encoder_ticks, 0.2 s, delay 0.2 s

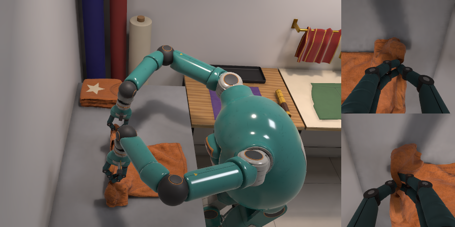R joints 110 61 -78 99 87 -80 -117, 566 -146 111, 21 1 -98, -98 -2 -21, 0, tips 0 -3 145, 12 5 146, -12 4 147. L joints 114 58 -82 99 -92 80 68, 561 124 116, 21 1 -98, 98 1 21, 0, tips 0 6 146, 12 -4 147, -12 -4 147. Torso joints 408. Base. Camera 484 1099 1290, -9 -76 -65, -100 5 9
3302,2737,1157,3173,3036,1134,712,0,0,-3,145,12,5,146,-12,4,147,3350,2705,1113,3174,1002,2957,2820,0,0,6,146,12,-4,147,-12,-4,147,408,0,0,2048

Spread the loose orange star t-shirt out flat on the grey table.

3266,2659,1146,3016,3021,1162,623,0,0,27,123,12,-19,132,-12,-23,131,3309,2636,1101,3021,989,2925,2727,0,0,-26,124,12,23,131,-12,23,131,408,0,0,2048
